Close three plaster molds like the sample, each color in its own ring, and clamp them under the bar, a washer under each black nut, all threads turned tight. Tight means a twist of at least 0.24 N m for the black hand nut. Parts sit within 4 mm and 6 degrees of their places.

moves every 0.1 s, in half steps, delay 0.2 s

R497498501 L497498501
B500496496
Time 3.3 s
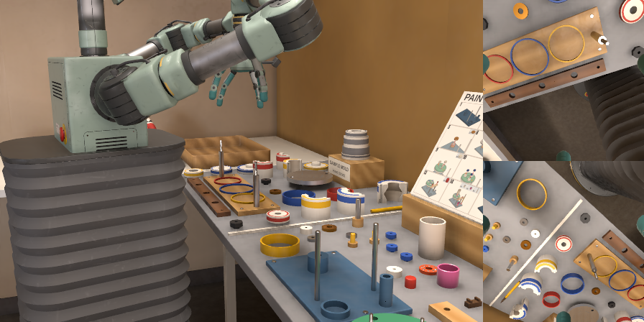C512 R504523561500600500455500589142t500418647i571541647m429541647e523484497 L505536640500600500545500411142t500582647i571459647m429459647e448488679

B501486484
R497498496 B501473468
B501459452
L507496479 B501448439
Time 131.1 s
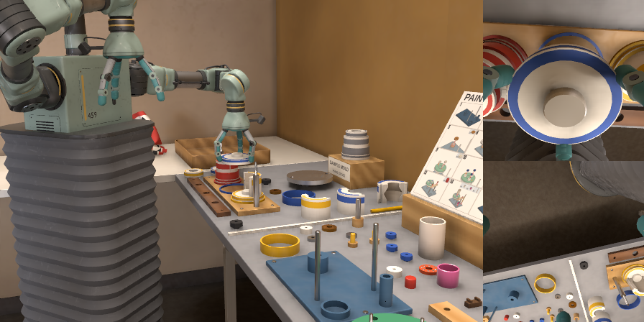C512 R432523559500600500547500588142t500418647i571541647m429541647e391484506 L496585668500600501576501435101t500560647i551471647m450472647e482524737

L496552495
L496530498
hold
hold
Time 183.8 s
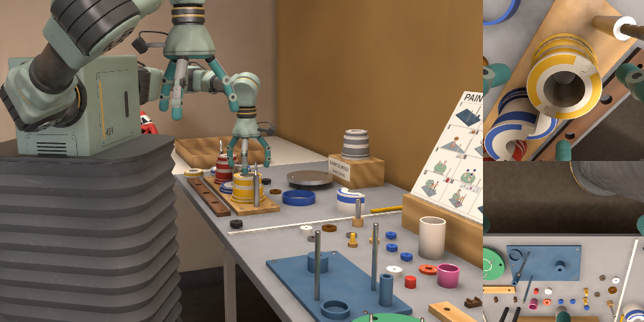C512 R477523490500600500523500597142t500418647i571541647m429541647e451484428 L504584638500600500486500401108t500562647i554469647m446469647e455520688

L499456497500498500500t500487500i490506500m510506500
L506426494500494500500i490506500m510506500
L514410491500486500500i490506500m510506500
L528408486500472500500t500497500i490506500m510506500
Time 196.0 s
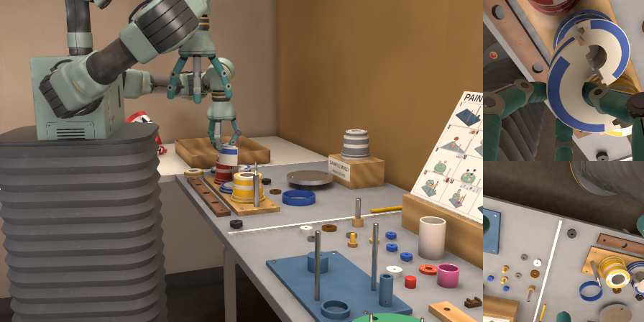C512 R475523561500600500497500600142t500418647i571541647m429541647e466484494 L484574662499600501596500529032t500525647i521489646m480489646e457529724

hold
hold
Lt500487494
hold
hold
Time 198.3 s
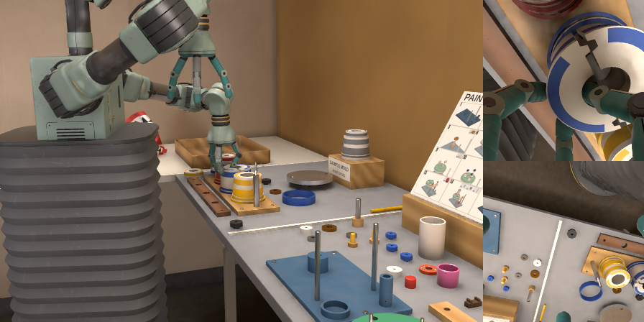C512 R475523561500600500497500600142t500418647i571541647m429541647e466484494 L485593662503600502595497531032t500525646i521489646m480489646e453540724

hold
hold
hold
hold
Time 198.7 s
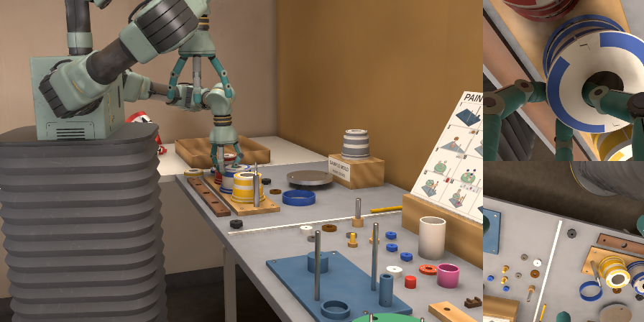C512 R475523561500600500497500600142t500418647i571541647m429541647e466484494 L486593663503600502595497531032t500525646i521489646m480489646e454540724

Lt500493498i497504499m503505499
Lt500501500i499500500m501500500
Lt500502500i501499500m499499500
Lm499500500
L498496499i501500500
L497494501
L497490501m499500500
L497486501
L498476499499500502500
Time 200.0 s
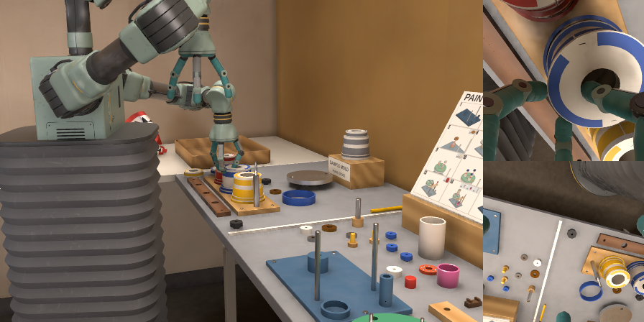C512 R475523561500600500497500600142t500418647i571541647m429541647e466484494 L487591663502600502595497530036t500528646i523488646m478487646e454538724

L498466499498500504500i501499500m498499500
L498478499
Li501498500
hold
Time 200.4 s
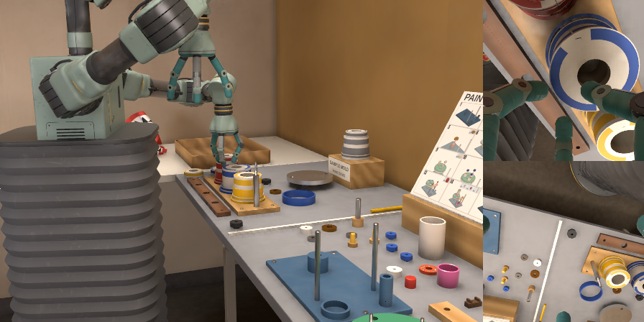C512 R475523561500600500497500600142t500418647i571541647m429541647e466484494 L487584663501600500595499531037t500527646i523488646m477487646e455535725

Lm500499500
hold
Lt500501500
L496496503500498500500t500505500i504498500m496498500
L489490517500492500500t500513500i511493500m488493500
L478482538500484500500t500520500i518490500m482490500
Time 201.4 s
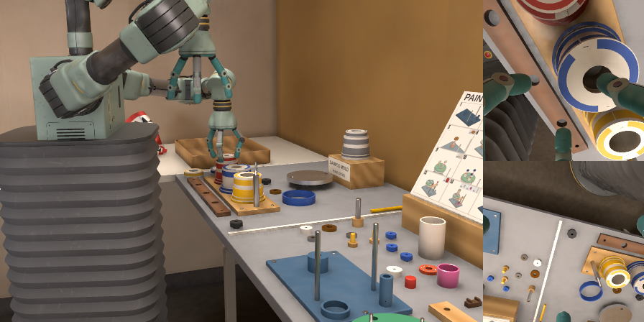C512 R475523561500600500497500600142t500418647i571541647m429541647e466484494 L485581667500600500593500536076t500547646i539477647m461477647e451533728

L426436647500440500500
L425436650500440500500
L424440647500440500500
L425448646500440500500
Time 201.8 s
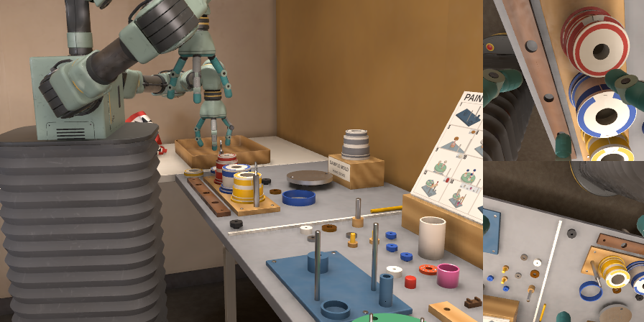C512 R475523561500600500497500600142t500418647i571541647m429541647e466484494 L476574686500600500581500558087t500552646i545474646m456474646e432527740

L429466637502444501500
L434488628502448501500
L440520613502454501500
L447548599502460501500
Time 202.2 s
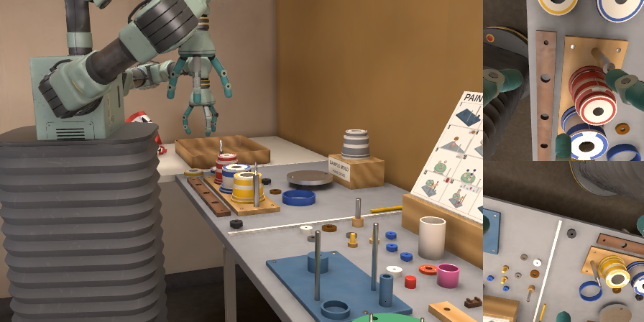C512 R475523561500600500497500600142t500418647i571541647m429541647e466484494 L465566708500600499560500580087t500552646i545474646m455474646e407519747

L457582581502466501500
L465608565500472500500
L473626547500480500500
L481630531501486498500
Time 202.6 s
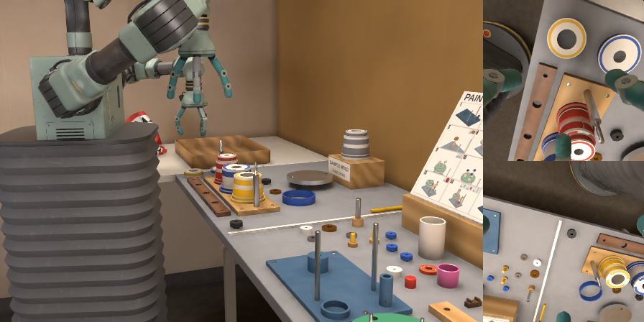C512 R475523561500600500497500600142t500418647i571541647m429541647e466484494 L457571724500600500540500591087t500552646i545474646m455474646e391514747

L486620518
L491604509
L495578502
L496556500
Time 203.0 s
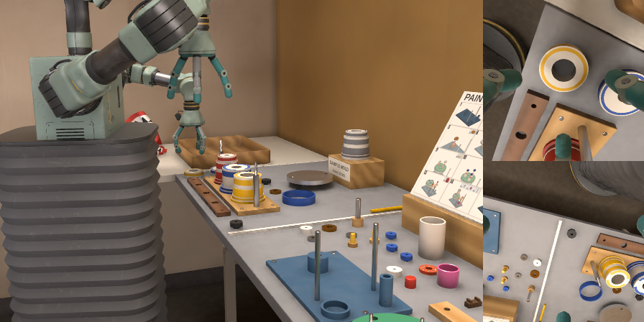C512 R475523561500600500497500600142t500418647i571541647m429541647e466484494 L454590730500600500532500595087t500552646i545474646m455474646e388514747

L496532498
hold
hold
hold
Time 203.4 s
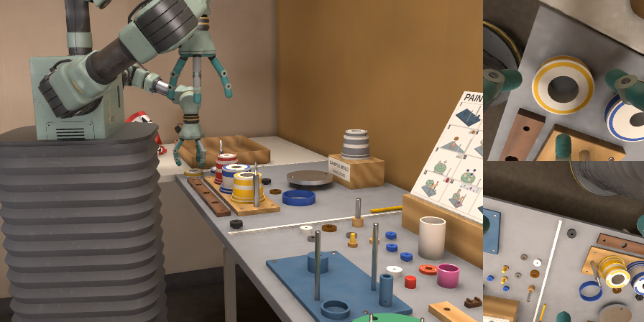C512 R475523561500600500497500600142t500418647i571541647m429541647e466484494 L454601731500600500531500595087t500552646i545474646m455474646e390516747

hold
L500504496
L500510496
L500522496
L499530497
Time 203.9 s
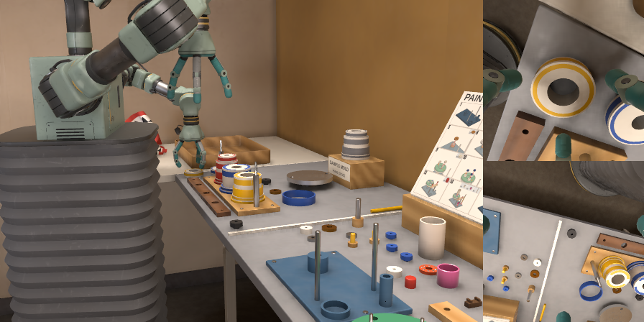C512 R475523561500600500497500600142t500418647i571541647m429541647e466484494 L454602731500600500531500595087t500552646i545474646m455474646e390516747

L499534497
L499532497
L499524497
L499518497
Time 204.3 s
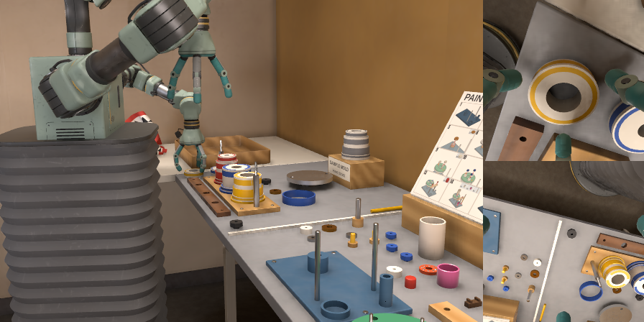C512 R475523561500600500497500600142t500418647i571541647m429541647e466484494 L454606730500600500531500595087t500552646i545474646m455474646e392517747

hold
hold
hold
hold
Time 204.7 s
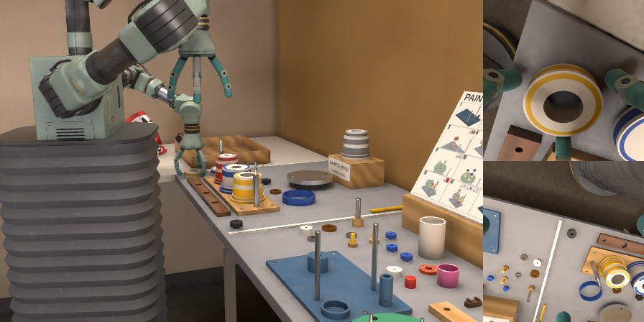C512 R475523561500600500497500600142t500418647i571541647m429541647e466484494 L454610730500600500531500595087t500552646i545474646m455474646e394518747

Lt500496500i496502500m504502500
Lt500495500i495503500m504503500
Lt500495500m504503500
Lt500495500i496503500m504503500
Lt500495500i496503500m504502500
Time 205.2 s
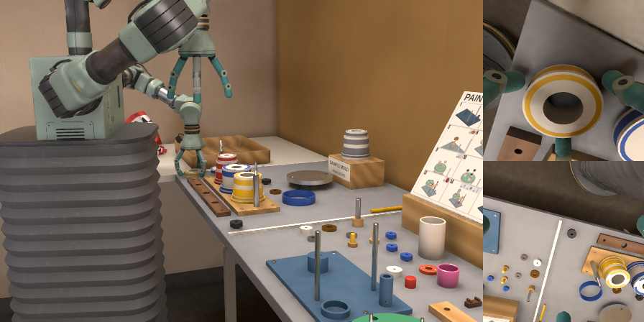C512 R475523561500600500497500600142t500418647i571541647m429541647e466484494 L454610730500600500531500595080t500548646i541476646m458476646e394518747

Lt500495500i496502500m504502500
Lt500495500i496502500m504502500
Lt500500501i500500501m504502500
Lt500498500i497502500
Lt500492498i490506498m510506498
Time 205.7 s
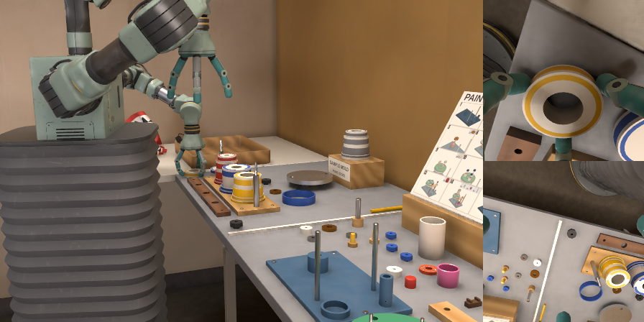C512 R475523561500600500497500600142t500418647i571541647m429541647e466484494 L454610730500600500531500595070t500543647i538478647m463479647e394518747

Lt500486496i483510495m515509496
Lt500486497i482510495m517510495
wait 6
L497484496
L497470496
L499446497
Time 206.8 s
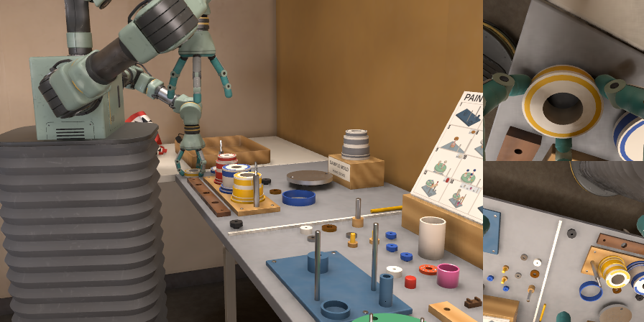C512 R475523561500600500497500600142t500418647i571541647m429541647e466484494 L454610730500600500531500595067t500541646i536479646m464480646e394518747

L500424496
L503398490500502500500
L506376485500504500500
L512362473500508500500
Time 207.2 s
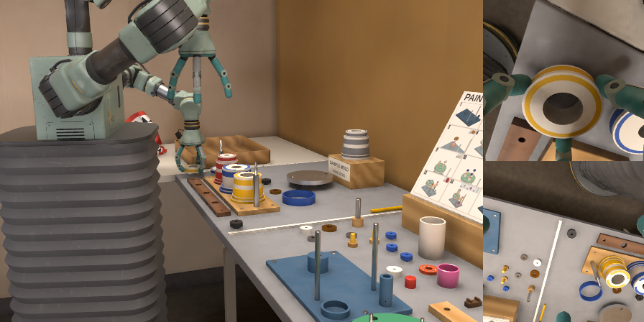C512 R475523561500600500497500600142t500418647i571541647m429541647e466484494 L454605730500600500531500595067t500541646i536479646m464480646e392517747

L518358462499510502500i484511495m517509495
L527366444499516502500
L536382428499520502500
L545408411500526500500
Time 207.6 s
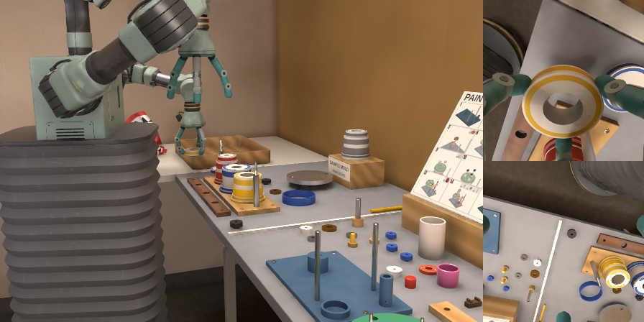C512 R475523561500600500497500600142t500418647i571541647m429541647e466484494 L456586727500600500534500594067t500541646i536479646m464480646e389514747

L554432395500530500500
L562460379500534500500e638544492
L569484367500538500500e656546479
L574504356500542500500e667540467
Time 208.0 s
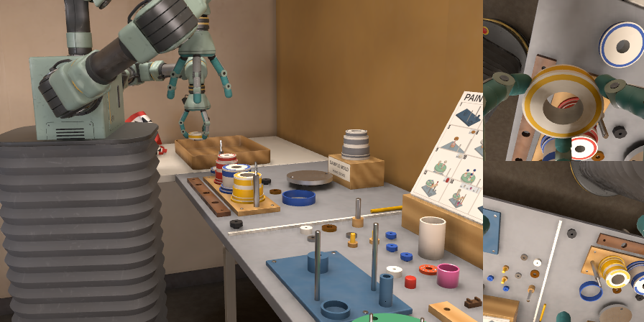C512 R475523561500600500497500600142t500418647i571541647m429541647e466484494 L462571716500600500545500589066t500541646i536480646m465480646e399517747

L577516351500544500500e678542447
L579522347500546500500
L580524345500546500500
L580526345500546500500
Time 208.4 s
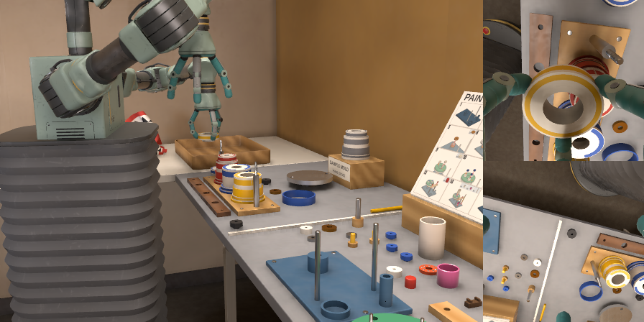C512 R475523561500600500497500600142t500418647i571541647m429541647e466484494 L473570696500600500562500579066t500541646i536480646m465480646e422524743

L581526344498544499500
L581526344499544497500
L580526345499544497500
L575526354499544497500
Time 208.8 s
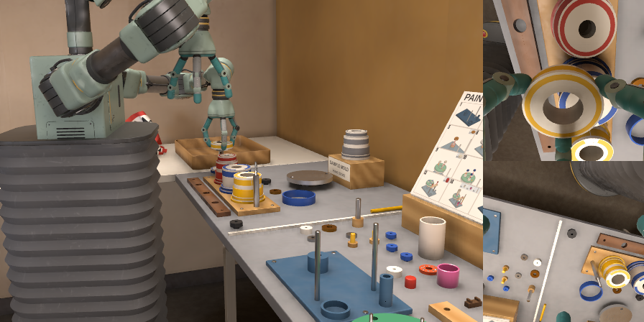C512 R475523561500600500497500600142t500418647i571541647m429541647e466483494 L485574674499600500578501562066t500541646i536480646m465480646e448529731

L570522365499540497500
L558520383498534499500
L546516405500528500500
L536510428500522500500
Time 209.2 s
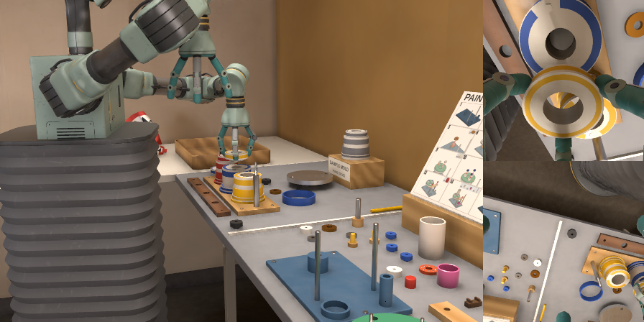C512 R475523561500600500497500600142t500418647i571541647m429541647e466483494 L497579652500600500590500543066t500541646i536480646m465480646e466532714

L525506450501516498500
L513502471
L506500485
hold
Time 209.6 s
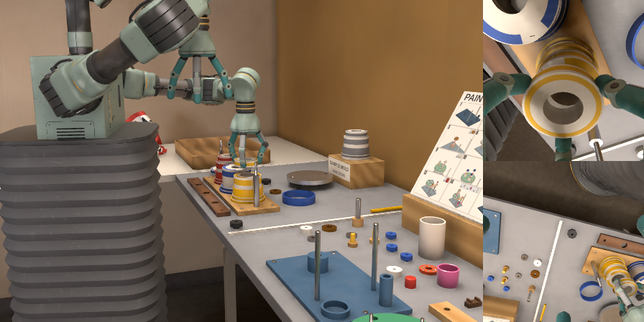C512 R475523561500600500497500600142t500418647i571541647m429541647e466483494 L504581639499600500595501531066t500541646i536480646m465480646e474532702

L498498499498500499500
hold
hold
L495508504501500494500
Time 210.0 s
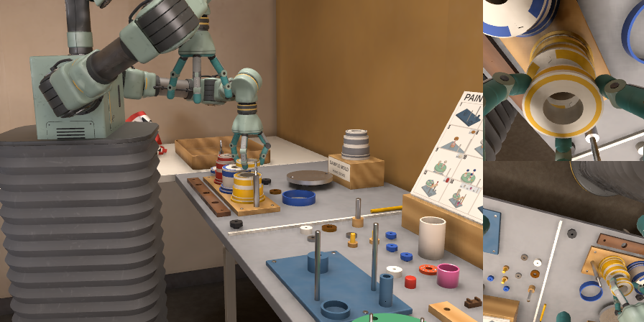C512 R475523561500600500497500600142t500418647i571541647m429541647e466483494 L505581637500600500596500529066t500541646i536480646m465480646e476532700

L494516506503500490500
L493524505505500487500t500487497i483510496m516509496
L492524502506500485500
L493520501505500487500
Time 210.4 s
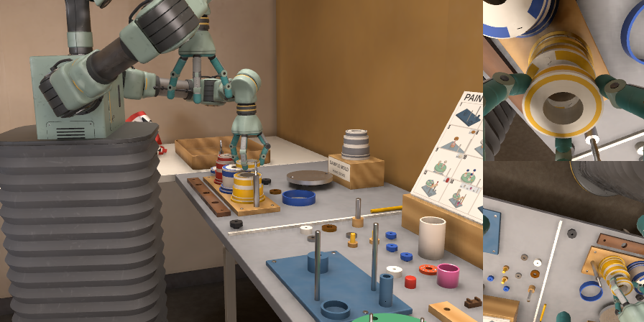C512 R475523561500600500497500600142t500418647i571541647m429541647e466483494 L505583637502600500596498529066t500541646i536480646m465480646e475533701

L494516499504500488500
L494510499
L492506498
L496502500497500505500
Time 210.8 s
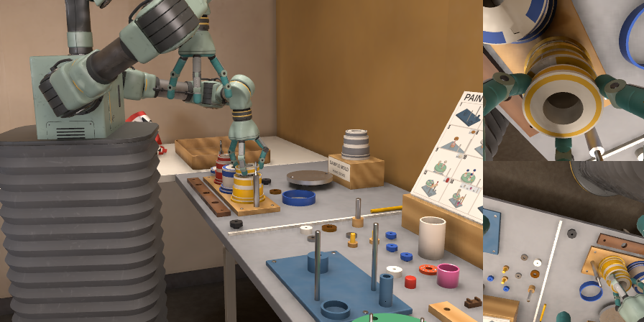C512 R475523561500600500497500600142t500418647i571541647m429541647e466483494 L504586638509600503595491529067t500541646i536480646m465480646e474535701

L498500499496500512500
L502502501493500517500
L504504502495500518500
L504504502
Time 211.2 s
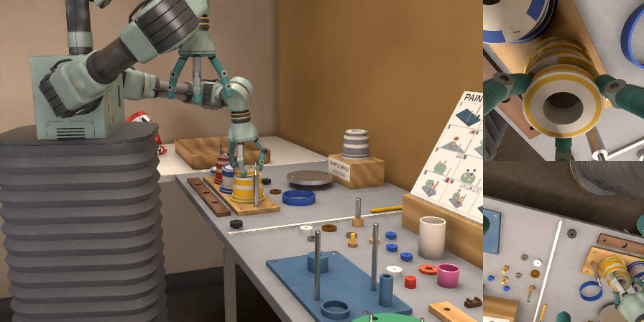C512 R475523561500600500497500600142t500418647i571541647m429541647e466483494 L504587637508600502595491529067t500541646i536480646m465480646e474536701

L502504501
hold
L497500501
hold
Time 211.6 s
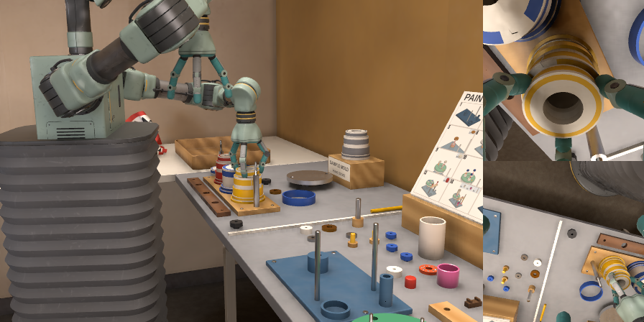C512 R475523561500600500497500600142t500418647i571541647m429541647e466483494 L504588638501600500596499529067t500541646i536480646m465480646e474536701

hold
Lt500490498i487507497m512507498
L497498501t500497499i495502499m504502499
Lt500501500i501500500m499500500
Lt500502500i502499500m498499500
L497496501t500503500i503499500m498498500
L497494501t500504500i503498500m497498500
L497490501t500508500i507496500m492495500
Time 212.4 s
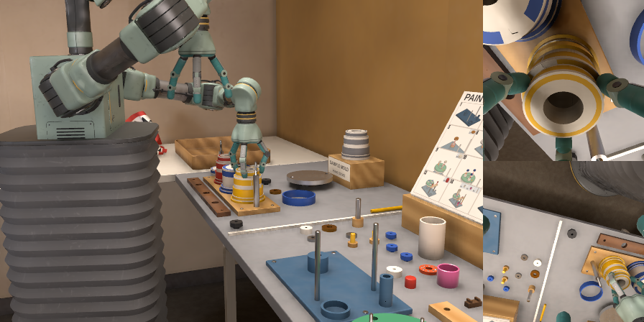C512 R475523561500600500497500600142t500418647i571541647m429541647e466483494 L504588638500600500596500529071t500544646i538478646m463479646e474536701

L498486499i506496500
L498476499i504497500
L498464499
L498454499
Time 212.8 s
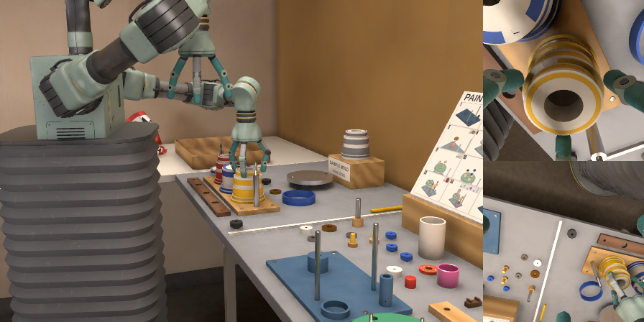C512 R475523561500600500497500600142t500418647i571541647m429541647e466483494 L504587638500600500596500529086t500551646i544475646m456475646e474536701

L497448501499500502500
L497456501
L497466501
L499480502
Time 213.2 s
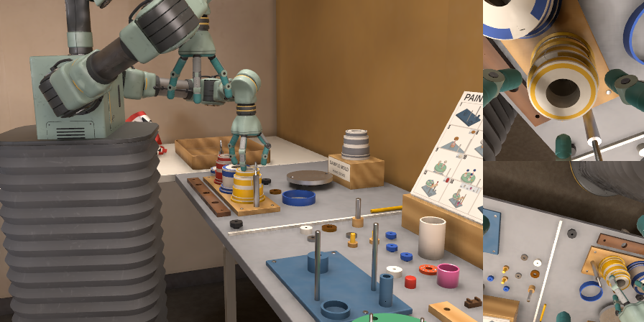C512 R475523561500600500497500600142t500418647i571541647m429541647e466483494 L504581637500600500596500529088t500552646i545474646m455474646e475532701

hold
hold
L497496501
hold
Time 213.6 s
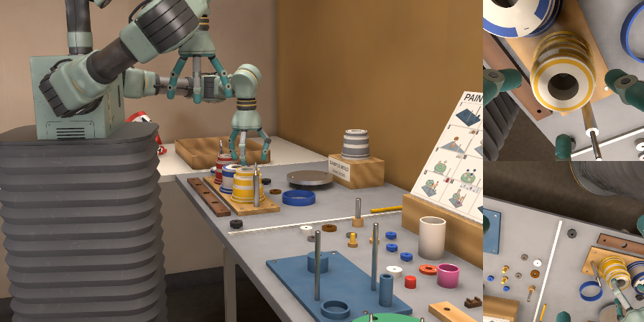C512 R475523561500600500497500600142t500418647i571541647m429541647e466483494 L504578638500600500596500529088t500552646i545474646m455474646e475530701

hold
hold
hold
L496498503
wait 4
L500484500t500508500i507496500m493496500
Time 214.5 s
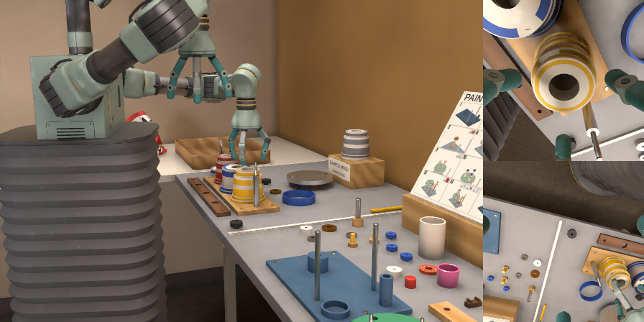C512 R475523561500600500497500600142t500418647i571541647m429541647e466483494 L504578638500600500596500529088t500552646i545474646m455474646e475529701

L504470502500498500500t500516500i513492500m487492500
L511456501500494500500i512493500
L517452502500490500500m493496500
L530458503500484500500
L547466505500476500500
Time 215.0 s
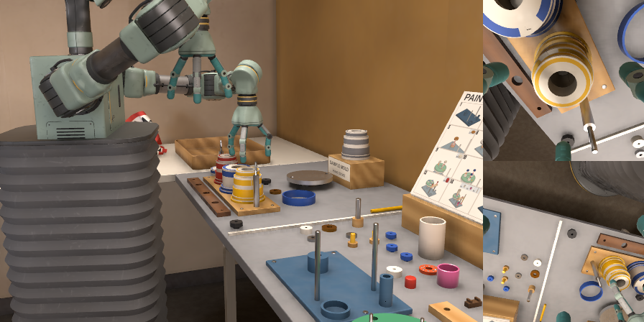C512 R475523561500600500497500600142t500418647i571541647m429541647e466483494 L505575638499600500595501531116t500566647i557467647m443467646e476528701

L575486508500462500500
L601506511501448498500
L622532513501438498500e527526442
L631554513501434498500
